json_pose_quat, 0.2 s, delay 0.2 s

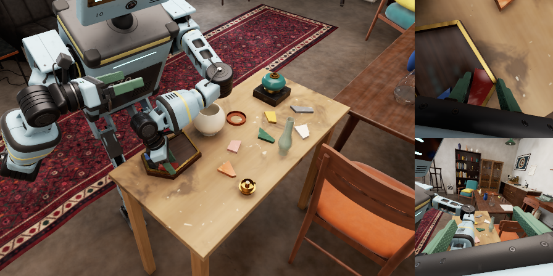R 470 -167 1260, 4 100 -7, 94 -2 34, 110. L 430 -50 823, 19 30 -94, 83 -55 -1, 50. Base. Camera 1126 -442 1725, -56 45 -70, 62 78 0
{"right": {"position": [0.470, -0.167, 1.260], "rotation": [0.381, -0.433, -0.589, -0.567], "gripper": 0.110}, "left": {"position": [0.430, -0.050, 0.823], "rotation": [0.088, -0.867, -0.465, -0.156], "gripper": 0.050}, "base": [0.000, 0.000, 0.000]}

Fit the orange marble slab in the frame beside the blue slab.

{"right": {"position": [0.469, -0.167, 1.260]}, "left": {"position": [0.439, -0.036, 0.841], "rotation": [0.081, -0.891, -0.416, -0.164], "gripper": 0.080}}
